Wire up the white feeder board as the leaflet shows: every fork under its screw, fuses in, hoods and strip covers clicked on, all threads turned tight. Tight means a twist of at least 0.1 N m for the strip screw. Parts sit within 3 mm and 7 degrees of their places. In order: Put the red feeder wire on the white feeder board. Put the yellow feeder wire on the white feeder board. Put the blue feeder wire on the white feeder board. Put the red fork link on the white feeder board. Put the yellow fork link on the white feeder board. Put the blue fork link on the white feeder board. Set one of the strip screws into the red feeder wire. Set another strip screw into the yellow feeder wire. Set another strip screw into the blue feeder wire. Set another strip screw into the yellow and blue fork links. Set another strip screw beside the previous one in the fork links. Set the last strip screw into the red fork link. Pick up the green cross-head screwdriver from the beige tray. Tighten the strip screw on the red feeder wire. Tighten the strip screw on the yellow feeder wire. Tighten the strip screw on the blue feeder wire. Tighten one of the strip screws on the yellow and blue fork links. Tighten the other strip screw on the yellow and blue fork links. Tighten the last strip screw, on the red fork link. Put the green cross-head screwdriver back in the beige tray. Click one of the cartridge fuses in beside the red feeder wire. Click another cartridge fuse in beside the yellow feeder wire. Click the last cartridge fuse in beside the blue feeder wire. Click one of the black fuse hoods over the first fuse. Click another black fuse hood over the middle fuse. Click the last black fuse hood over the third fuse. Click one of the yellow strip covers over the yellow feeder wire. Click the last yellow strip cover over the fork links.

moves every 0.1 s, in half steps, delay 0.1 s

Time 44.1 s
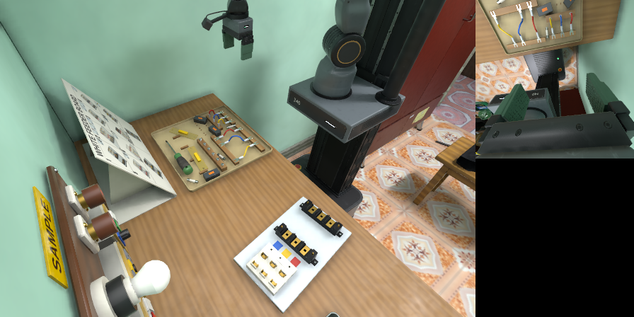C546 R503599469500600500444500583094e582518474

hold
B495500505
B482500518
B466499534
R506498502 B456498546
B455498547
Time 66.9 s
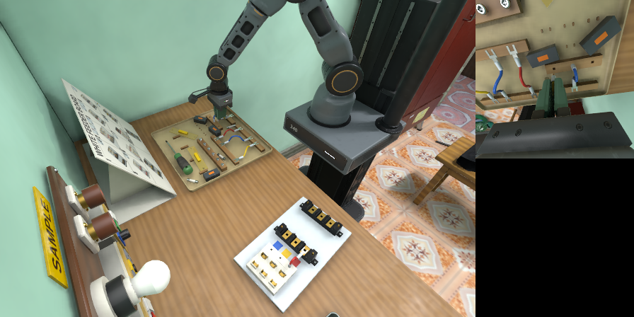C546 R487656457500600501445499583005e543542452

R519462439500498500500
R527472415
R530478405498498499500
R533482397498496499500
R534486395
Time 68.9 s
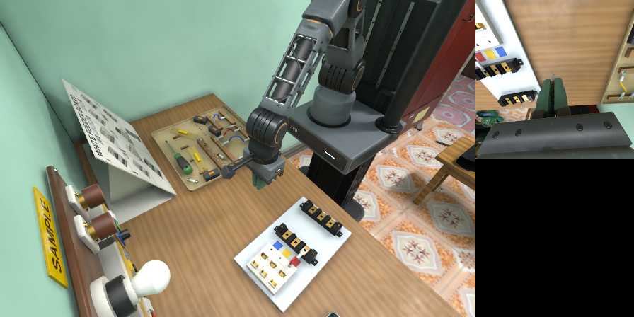C546 R520642359500600500435500576005e561541413

R533510394498496499500
R533512397498496499500
R532516399
R527520412
R521524433
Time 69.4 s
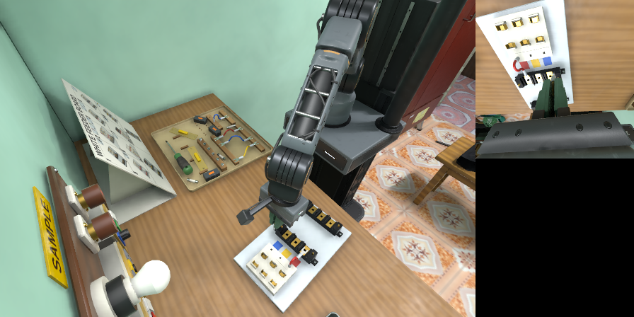C546 R529645332500600501433499574005e561552397

R512532461
R503540482
R501530496
hold
hold
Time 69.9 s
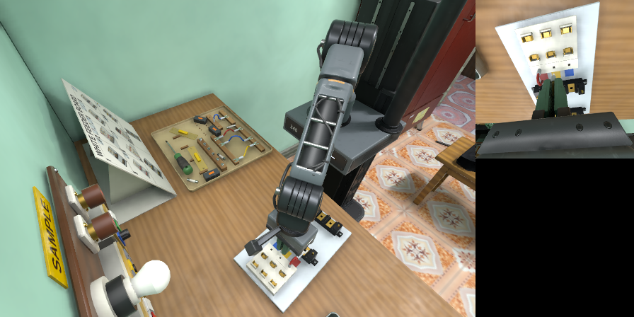C546 R532653322500600501433500574005e561561390

hold
R497516500500498500500
R497534500
R497538500
R498530499
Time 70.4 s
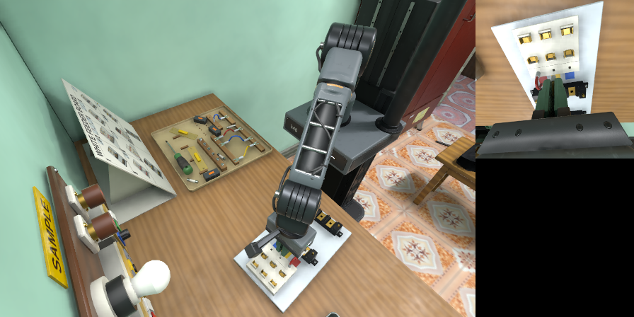C546 R532656322500600501432500574005e561562389

R500516500
R500506500
hold
hold
R500500500500500500511
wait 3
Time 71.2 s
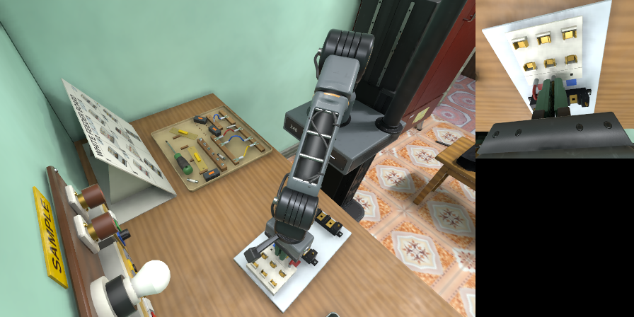C546 R532661322500600500432500574005e560564387

hold
hold
hold
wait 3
R499478504500500500506
R497458510
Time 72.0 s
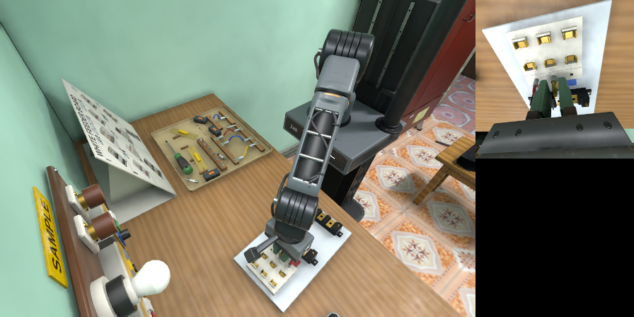C546 R532660322500600501432500574016e560564387

R491464528
R481484551
R473498578
R466498597500502500500
R465498606500504500500
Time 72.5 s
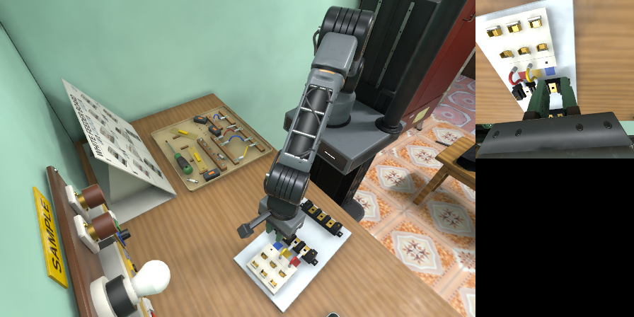C546 R527655335500600500432500574022e559556395

R463500608500504500500
R463500608500504500500
R465500606500504500500
R463500605502504501500
R465500606503504500500
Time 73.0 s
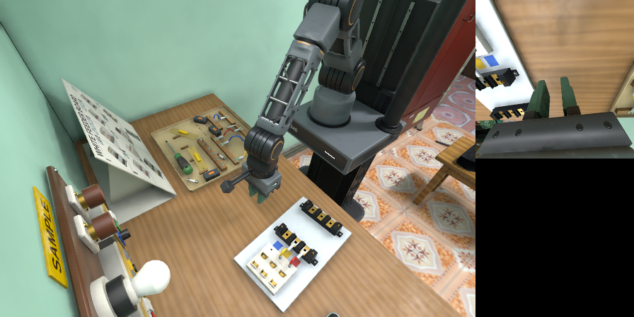C546 R518654363500600499435501576022e556545409

R463500608
R465500606500504500500
R462500607
R463498608502504501500
R462498607502504501500
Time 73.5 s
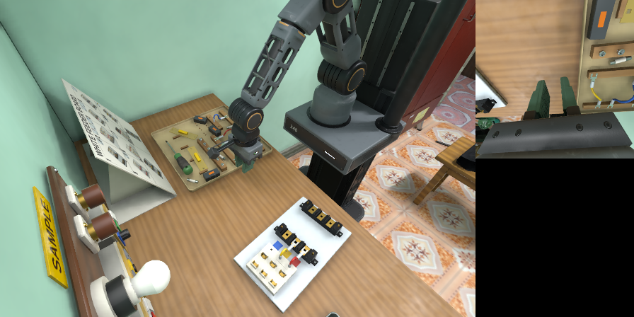C546 R508654391500600499438501578022e553540423

R463500605503504500500
R463500608501504498500
R463500608500504500500
R462500607502504501500
R462500607
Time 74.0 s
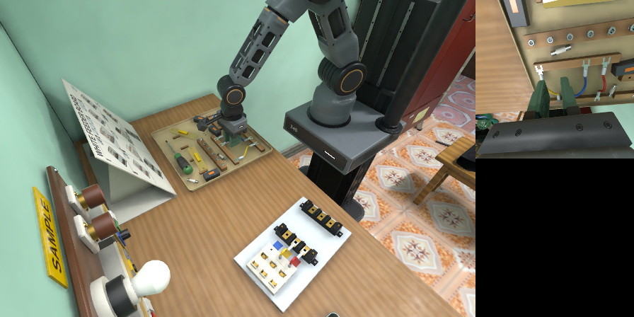C546 R498654420500600499441501580022e549539435

R462500607503504500500
R463500608
R462500607500504500500
R462498607500504500500
R463500602
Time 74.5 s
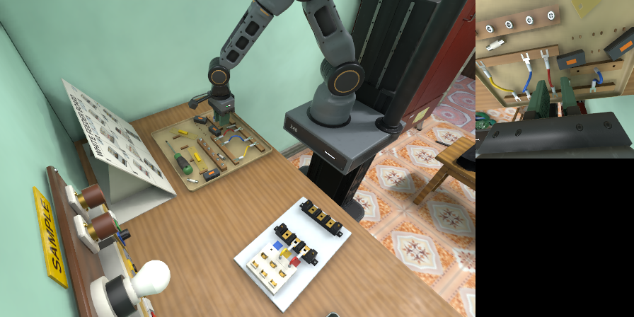C546 R488654447501600499443501582022e545540447

R467502593
R476510565
R487516538
R494514515
hold
